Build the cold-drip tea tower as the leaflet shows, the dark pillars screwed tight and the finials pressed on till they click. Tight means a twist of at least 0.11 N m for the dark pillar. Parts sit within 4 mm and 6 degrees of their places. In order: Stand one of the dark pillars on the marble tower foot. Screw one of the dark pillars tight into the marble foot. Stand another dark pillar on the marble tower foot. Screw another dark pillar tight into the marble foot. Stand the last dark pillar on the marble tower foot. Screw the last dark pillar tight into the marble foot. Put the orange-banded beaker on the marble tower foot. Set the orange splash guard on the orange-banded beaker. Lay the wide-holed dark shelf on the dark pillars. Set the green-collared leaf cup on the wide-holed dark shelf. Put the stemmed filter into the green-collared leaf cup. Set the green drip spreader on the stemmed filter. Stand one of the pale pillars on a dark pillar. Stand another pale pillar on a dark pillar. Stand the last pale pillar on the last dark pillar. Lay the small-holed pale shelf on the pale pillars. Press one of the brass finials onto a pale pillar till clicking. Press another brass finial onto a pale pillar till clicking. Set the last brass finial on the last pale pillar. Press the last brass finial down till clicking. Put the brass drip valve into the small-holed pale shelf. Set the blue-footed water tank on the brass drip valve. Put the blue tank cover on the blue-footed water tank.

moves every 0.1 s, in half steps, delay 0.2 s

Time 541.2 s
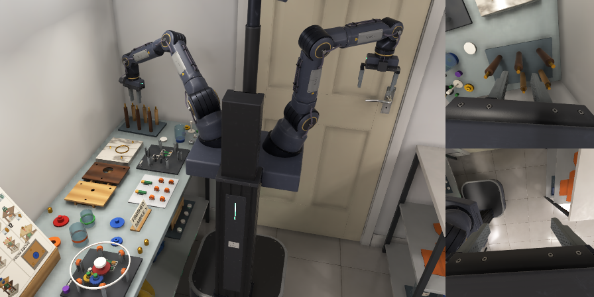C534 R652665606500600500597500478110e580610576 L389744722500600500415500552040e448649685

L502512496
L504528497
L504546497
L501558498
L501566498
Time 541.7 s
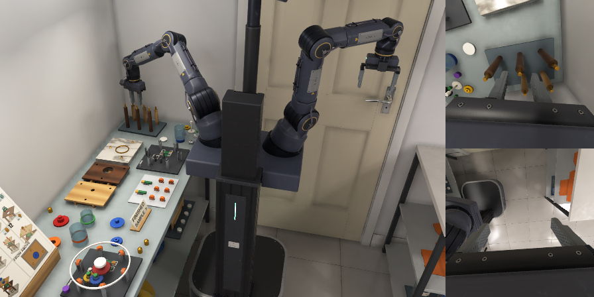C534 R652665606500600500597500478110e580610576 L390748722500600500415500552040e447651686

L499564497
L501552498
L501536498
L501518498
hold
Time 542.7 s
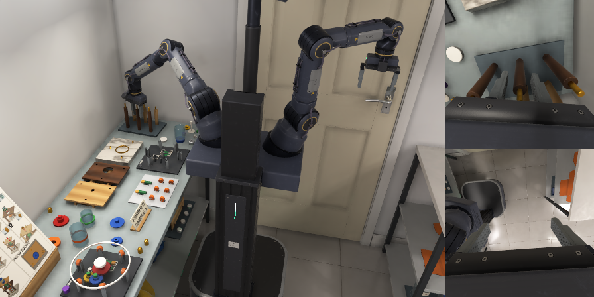C534 R652665606500600500597500478110e580610576 L389765722500600500415500552040e444661689

hold
L501498498
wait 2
L501484498
L498468495500498500500
L491448482500492500500
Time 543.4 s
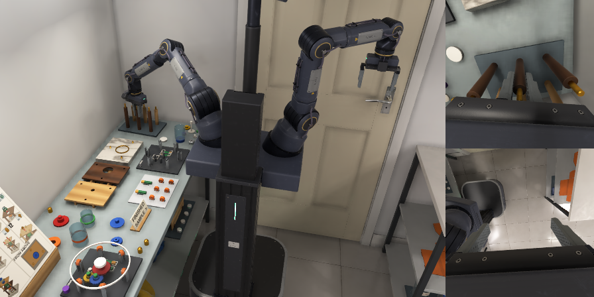C534 R652665606500600500597500478110e580610576 L390765722500600500415500552019e444661689

L485442463500484500500
L470452440500474500500
L461474419498464499500
L455490412498460499500
L456494410500460500500
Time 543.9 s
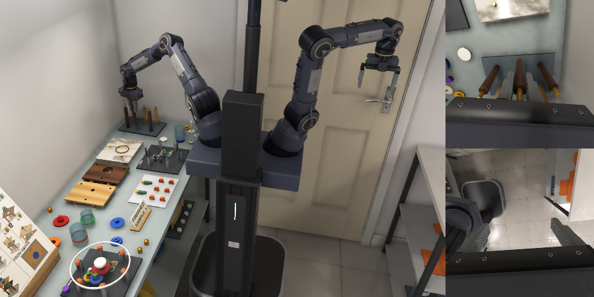C534 R652665606500600500597500478110e580610576 L385754713500600500408500539019e444653685

L456494410500460500500
L457494413500460500500
L456494410500460500500
L457496413500460500500
L457496413499462502500
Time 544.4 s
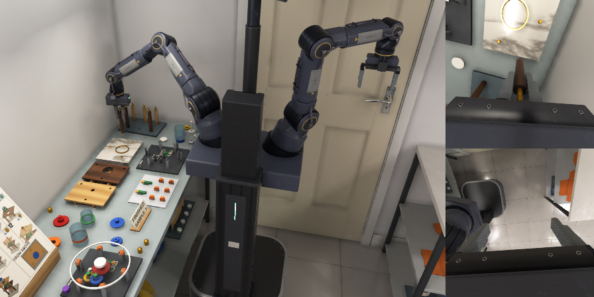C534 R652665606500600500597500478110e580610576 L374753692500600500400500507019e437650678

L460496416499462502500
L467496433500470500500
L476498454500480500500
L490498477500490500500
hold
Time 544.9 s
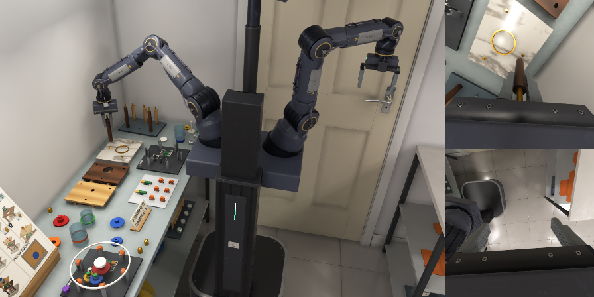C534 R652665606500600500597500478110e580610576 L364752672500600500404500474019e430651672

hold
hold
hold
L504508497
L504518497
L504528497
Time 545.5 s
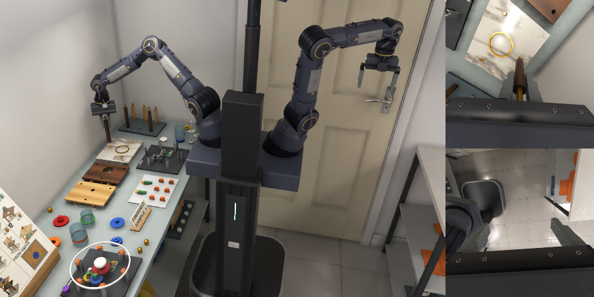C534 R652665606500600500597500478110e580610576 L362752669500600500405500469019e428652671

L503528499
L501526498
L501516498
L501512498
L503510499
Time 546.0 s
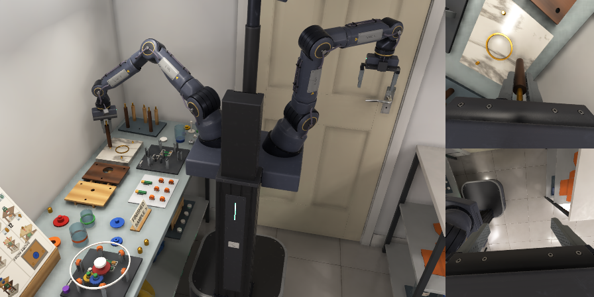C534 R652665606500600500597500478110e580610576 L362759668500600500405500469019e427655672

hold
hold
L504504497500516500500
R501500498 L504504497500538500500
L504504497500568500500e496494491
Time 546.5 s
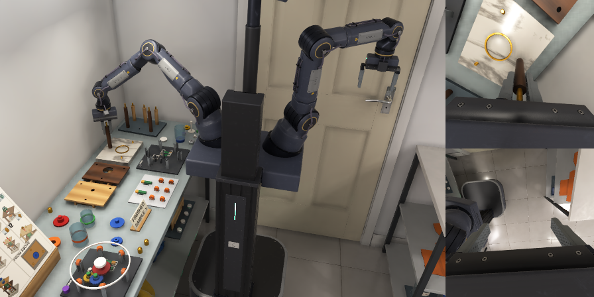C534 R652665606500600500597500478110e580610576 L362760669500600500404500470019e426656672

L504504497500592500500
L504504497500606500500
L504504497500608500500
L504504497500608500500
L504504497500612500500
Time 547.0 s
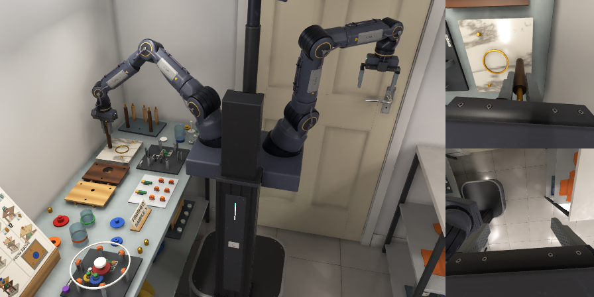C534 R652665606500600500597500478110e580610576 L362760669500600500408500540019e425654669

L504504497500608500500
L504504497500610500500
L504504497500610500500
L504504497500612500500
L504504497500612500500
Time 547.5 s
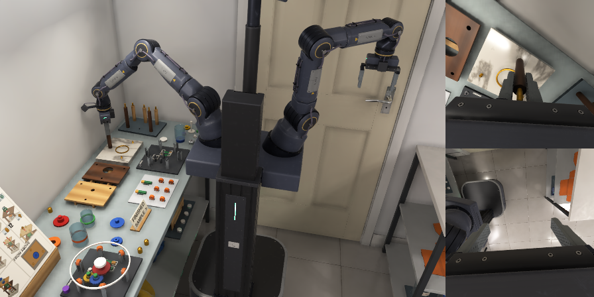C534 R652665606500600500597500478110e580610576 L362760669500600500482500598019e422651662

L504504497500608500500
L504504497500610500500
L504504497500612500500
L504504497500612500500
L504504497500608500500
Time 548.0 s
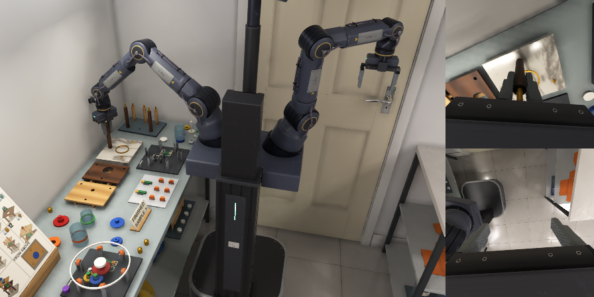C534 R652665606500600500597500478110e580610576 L362760669500600500572500569019e419649655

L504504497500610500500
L502504496500610500500
L502504496500612500500
L502504496500610500500
L502504496500610500500
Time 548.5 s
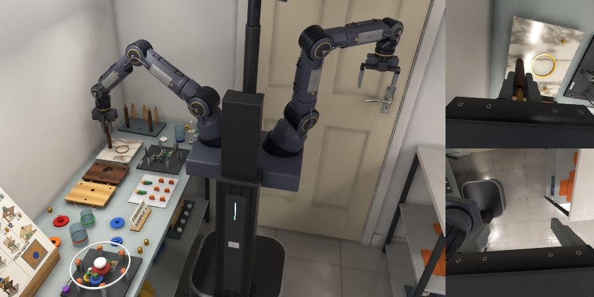C534 R652665605500600500597500478110e580610576 L362760669500600500598500479019e416649649

L502504496500602500510
L502504496500568500500
hold
hold
L503496499500494500500
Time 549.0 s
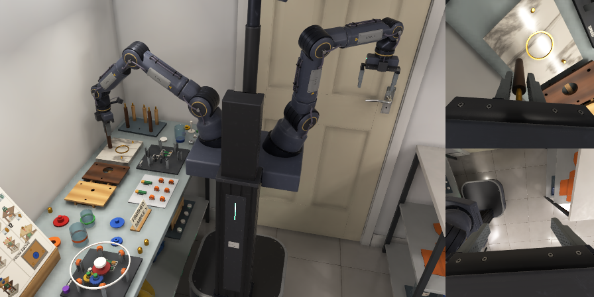C534 R652665605500600500597500478110e580610576 L363761668500600500555500416029e414649643

L503496499500454500500
L502498501500412500500
L500498500500392500500
L500498500500386500500
L501498498499386502500
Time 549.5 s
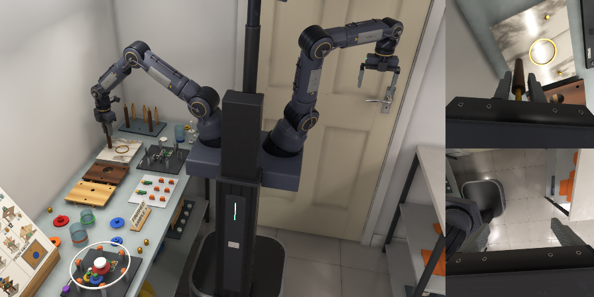C534 R652665605500600500597500478110e580610576 L363761668500600500584500446029e414649645

L503498499500384500500
L503498499500386500500
L503498499500386500500
L502500501500384500500
L501500498500386500500
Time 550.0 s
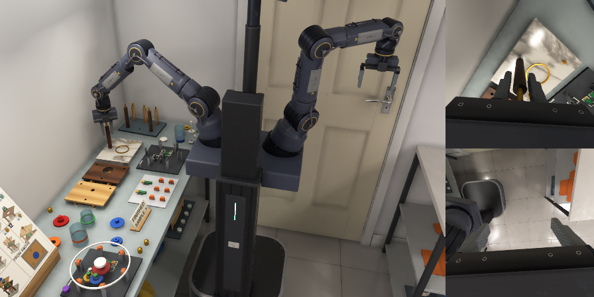C534 R652665606500600500597500478110e580610576 L363761668500600500594500535029e417649652

L501498498500384500500
L501498498500386500500
L502498501500384500500
L502498501500384500500
L503498499500384500500
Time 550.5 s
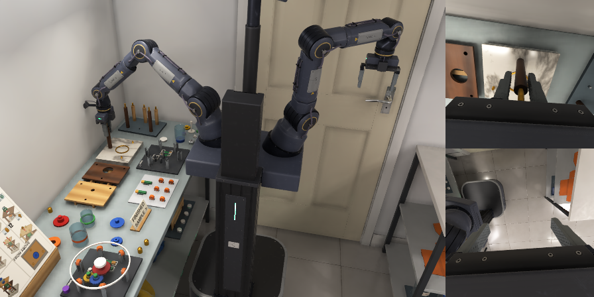C534 R652665606500600500597500478110e580610576 L363761668500600500506500600029e420650659

L501500498500386500500e513514531
L501498498500384500500
L500498500502394501500
L500498500502432501500
L501500498500472500500
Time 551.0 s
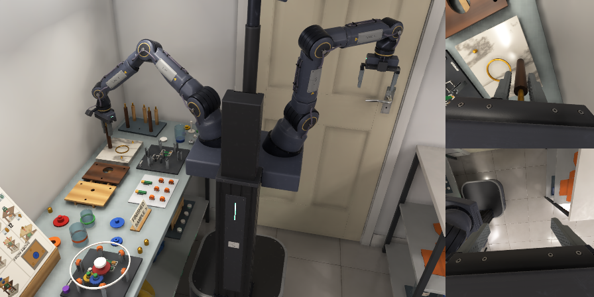C534 R652665606500600500597500478110e580610576 L363761668500600500423500564029e423653667

hold
L503498499500500500471
hold
hold
hold
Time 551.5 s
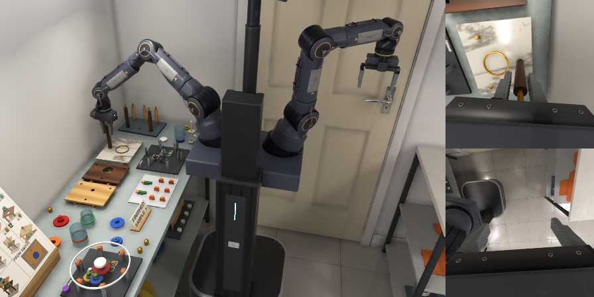C534 R652665606500600500597500478110e580610576 L363761668500600500407500538029e424654668

hold
hold
hold
hold
L504500497500516500500
L504500497500538500500
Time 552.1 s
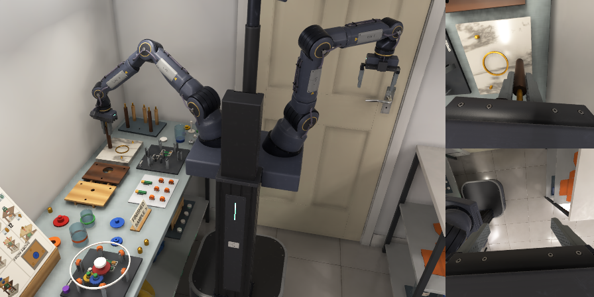C534 R652665606500600500597500478110e580610576 L362761669500600500407500538019e424654668

L504500497500570500500
L504500497500596500500
L504500497500608500500
L504500497500610500500
L504500497500614500500
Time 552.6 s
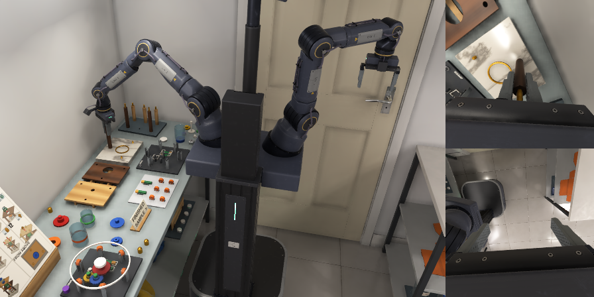C534 R652665606500600500597500478110e580610576 L362761669500600500440500580019e423653665

L504500497500612500500
L504500497500614500500
L504500497500612500500
L504500497500612500500
L504500497500612500500
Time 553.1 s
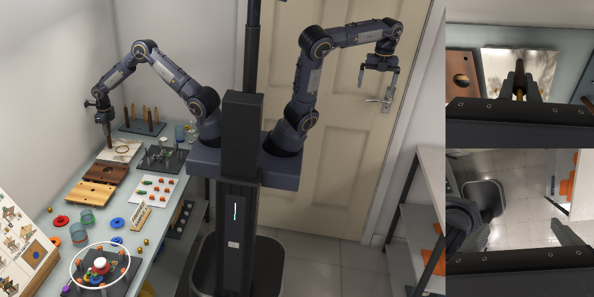C534 R652665606500600500597500478110e580610576 L362761669500600500535500594019e420650659

L504500497500612500500
L504500497500614500500
L503500495500610500500
L503500495500612500500
L502500496500614500500
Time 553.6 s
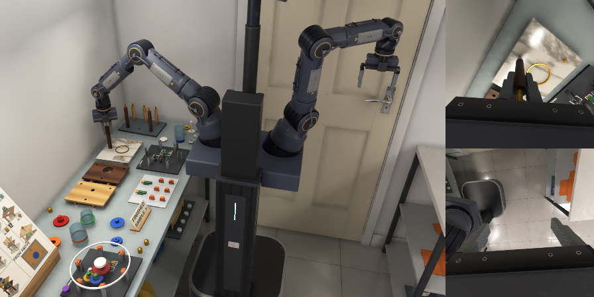C534 R652665606500600500597500478110e580610576 L362761669500600500598500521019e417649652

L502500496500612500500
L502500496500614500500
L502500496500604500510
L502498496500568500500
hold
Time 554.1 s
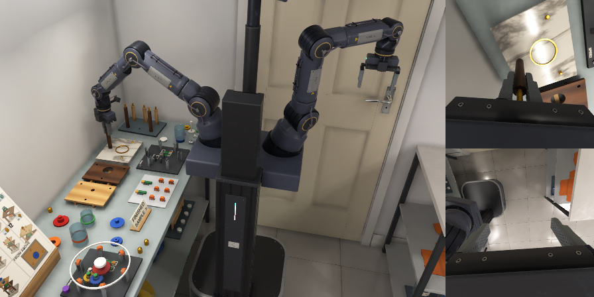C534 R652665606500600500597500478110e580610576 L362761669500600500570500429019e414649645

L502498496500504500500
L501498498
hold
L500498500500492500500
L502498501500454500500
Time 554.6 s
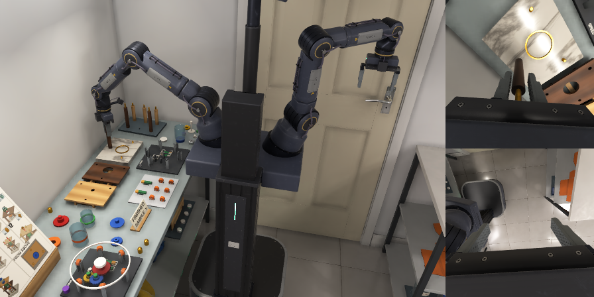C534 R652665605500600500597500478110e580610576 L363761668500600500554500416029e414649643

L503498499500412500500
L503498499500388500500
L500498500500386500500
L500498500500384500500
L501498498500386500500
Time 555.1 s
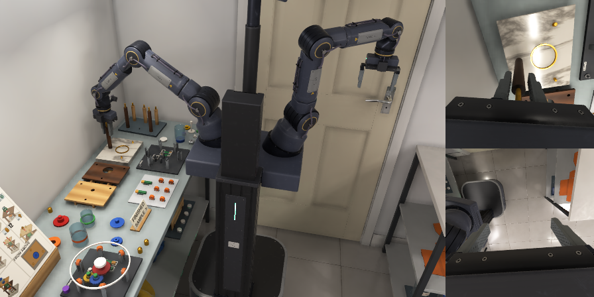C534 R652665605500600500597500478110e580610576 L363761668500600500593500464029e415649646

L503498499500384500500
L503500499500386500500
L503500499500386500500
L501498498500386500500
L500498500500384500500
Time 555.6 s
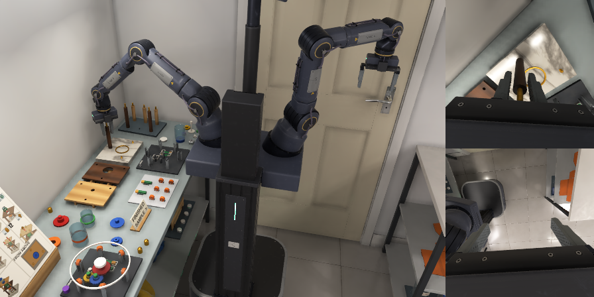C534 R652665606500600500597500478110e580610576 L363761668500600500578500562029e418649653

L502498501500384500500
L502498501500386500500
L501498498500386500500
L501500498500384500500e514514534
L501498498500384500500
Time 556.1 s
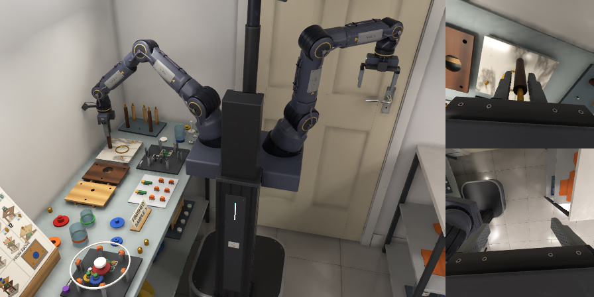C534 R652665606500600500597500478110e580610576 L363761668500600500486500599029e421651660

L502498501500384500500
L501498498500392500500
L501498498500430500500
hold
hold
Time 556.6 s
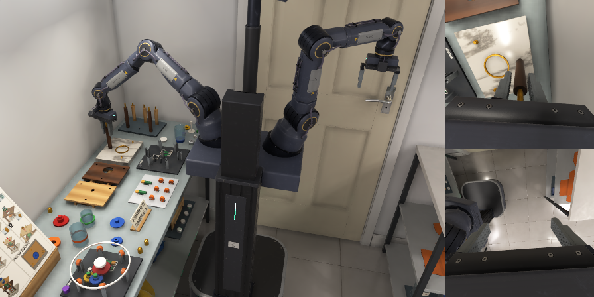C534 R652665606500600500597500478110e580610576 L362761668500600500409500542029e424654668

L502498501500500500471
hold
hold
hold
hold
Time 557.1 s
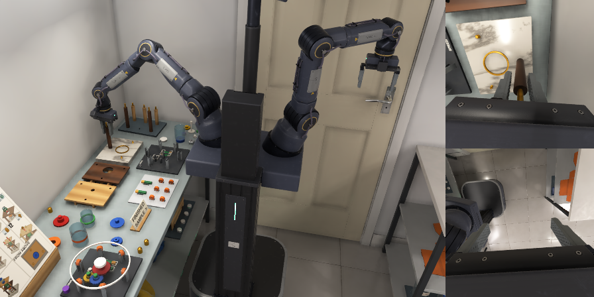C534 R652665606500600500597500478110e580610576 L363761669500600500407500538029e424655669

hold
hold
hold
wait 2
L502500496500516500500
L502500496500538500500
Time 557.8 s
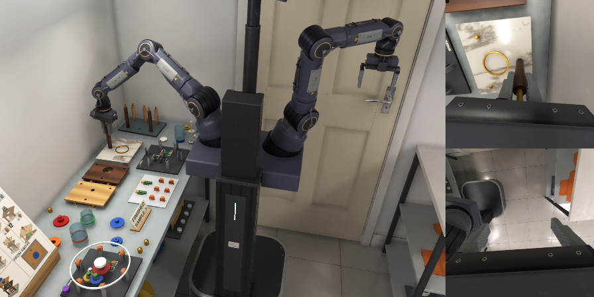C534 R652665606500600500597500478110e580610576 L362761669500600500407500538019e424655669

L502500496500568500500
L504500497500596500500
L504500497500608500500
L504500497500610500500
L504500497500612500500
